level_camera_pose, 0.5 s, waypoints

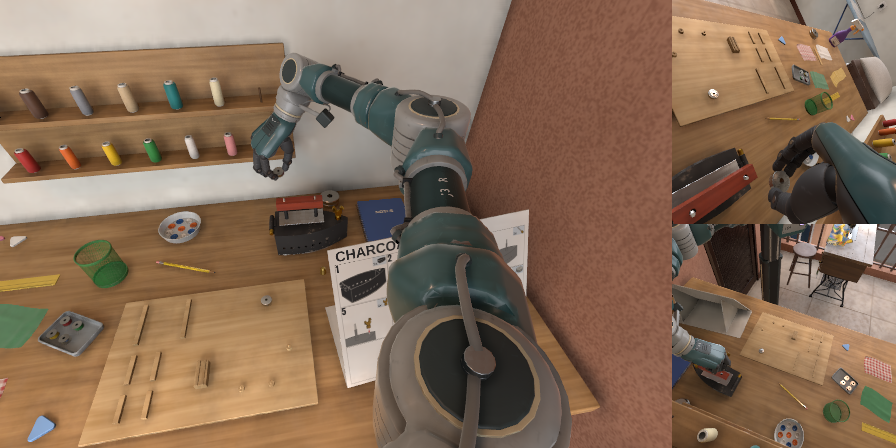R -137 451 632, 2 97 24, -80 15 -57, 18, tips 15 30 124, 23 62 126, 6 64 125, -10 43 56, -22 42 51. Base. Head -60 45. Camera 704, 0 71 71, 100 0 0
R466613408502597524420515443018t500500500i500500500m500500500r500500500l500500500 B500500500 E500500

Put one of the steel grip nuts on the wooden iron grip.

R466623409501600500406501466003t502514496i499491497m501494497r500499500l501500501
